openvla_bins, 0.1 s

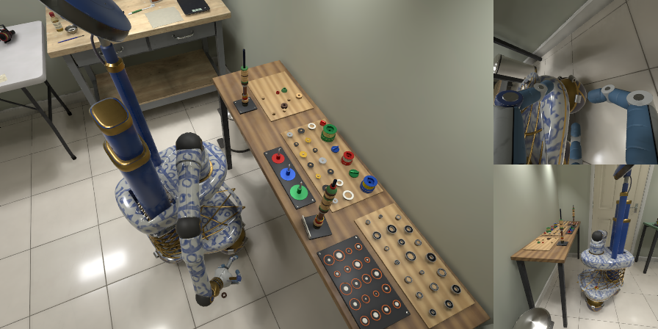R -61 485 1427, 43 -19 88, -21 93 30, 75, tips 0 -46 146, 24 14 133, -55 32 147. Base. Camera 1760, -1 -59 -81

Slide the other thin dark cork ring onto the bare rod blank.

125 135 126 116 123 135 111 128 131 125 128 128 128 131 127 128 128 128 128
